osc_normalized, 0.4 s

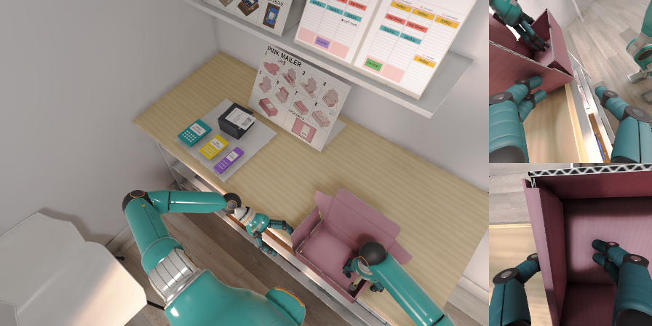R 424 -109 23, 0 -7 -100, 0 100 -7, 64, tips 0 -40 145, 12 40 147, -12 42 147. L 349 162 48, 15 -82 -56, -78 25 -57, 78, tips 0 47 146, 12 -50 146, -12 -46 147. Base. Camera 33 -82 1190, 36 42 -84, 66 -75 -9

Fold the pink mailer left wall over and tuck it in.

[0.000, 0.000, 0.000, 0.000, 0.000, 0.000, -0.05, 0.000, 0.000, 0.000, 0.000, -0.008, -0.005, 0.000, -0.013, 0.000, 0.240, -0.004, 0.148, 0.075, -0.563, -0.527, -0.23, 0.000, 0.000, 0.000, 0.000, 0.024, 0.001, 0.000, 0.000, 0.000, 0.000, 0.000, 0.000]
